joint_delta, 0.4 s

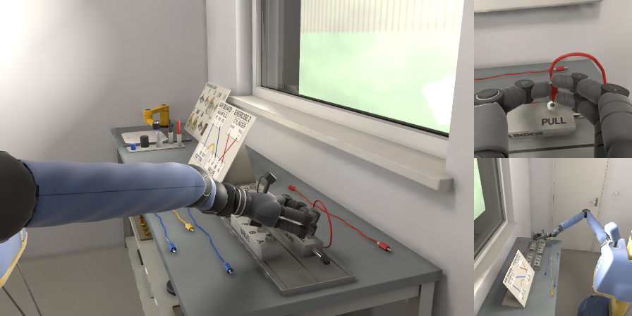R joints 118 59 -125 117 -17 -42 -144, 940 -309 106, 95 10 -31, 7 -99 -12, 2, tips 0 -14 161, 15 7 161, -15 14 163. Torso joints 376. Base. Camera 573 -1284 538, 18 95 -27, 98 -19 -1

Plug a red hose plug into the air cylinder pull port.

R496500500501503498497498t500519487i500488492m500481489 B500500500
